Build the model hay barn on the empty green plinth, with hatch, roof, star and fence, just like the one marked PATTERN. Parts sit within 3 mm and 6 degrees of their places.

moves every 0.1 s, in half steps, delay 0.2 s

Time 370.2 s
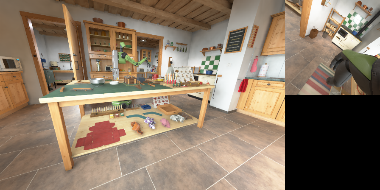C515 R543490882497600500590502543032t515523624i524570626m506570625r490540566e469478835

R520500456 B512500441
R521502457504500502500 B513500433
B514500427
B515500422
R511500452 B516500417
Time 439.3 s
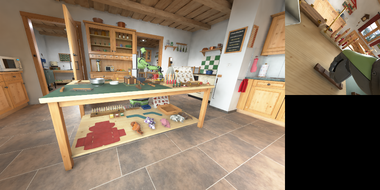C515 R579543656482598490529495404000t516544620i523555623m506557622r489545566e535492739

Rm500498500
R500556491t500504499i500496499m500498500r500499496
Rt500501500i500497500m500499501r500499496
Rt499493502i500501501m500503502
Rt499494503m500503502r500499496
Rt500498501i500499500m500500501r501498497
Rt501507498i499496499m500496499
Rt501512496i499494498m500494497r501499497
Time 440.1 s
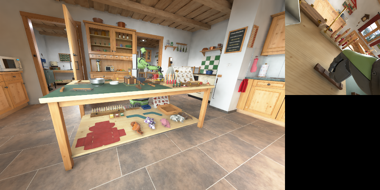C515 R580543656482598490529495404001t515540623i523555625m506556624r489546565e535492739

Ri499495498
Rt501504499i500497499m500498500
Rt500496502i500500501m500502502r500499496
Rr500499497
Rt500498501i500499500m500501501r500498498
Rt501506498i499496498m500497499r501497498
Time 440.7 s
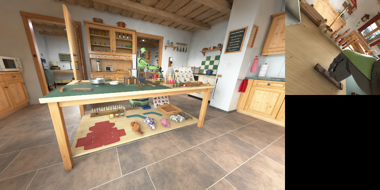C515 R580543656482598490529495404000t515542623i523553625m506553624r489547564e535492739

Rt501512495i499493497m500494497
Rt501512495r500499497
Rt501502500i500498500m500499500
Rt500498501i500500501m500502501
Rt500498501r500500498
Rt500493501i500506500m500507501r501498499
Rt500481502i501517501m500518502r501497501
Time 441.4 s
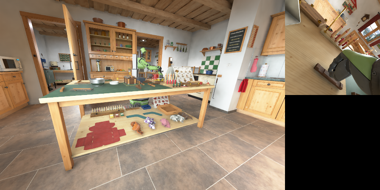C515 R579543656482598490529495404000t515542623i524552625m506553624r489546565e535492739

Rt500475501i501522501m500522501r501495503
Rt500479500i500520500m500519500
Ri499513499r501497499
Ri499506499r501497498
Rr501497497
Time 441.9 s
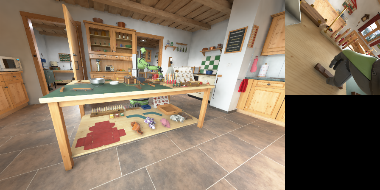C515 R579543657482598490529495404040t515519625i524573626m506575626r489543570e535492739

Rr501496496
hold
R502550486r501497495
R508528488509504500500r501497494
R512502488506504501500r501497493
